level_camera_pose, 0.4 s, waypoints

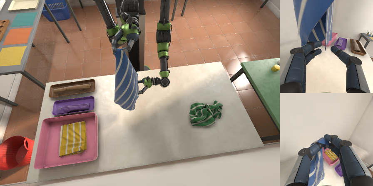R -110 437 423, -52 13 -85, -84 -26 47, 0, tips 0 -5 145, 12 2 148, -12 2 147. L -54 870 455, -85 2 -52, -52 0 85, 23, tips 0 20 145, 12 -20 146, -12 -20 146. Base. Camera 1057, -1 90 44, 100 1 0
R473609356448513415416474547000t500500500i500500500m500500500 L487717364415502448448500585023t500500500i500500500m500500500 B500500500

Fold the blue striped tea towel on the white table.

Rt500518491i500485493m500485492 L481717360415502448448500585023t500500501i500501500m500501500
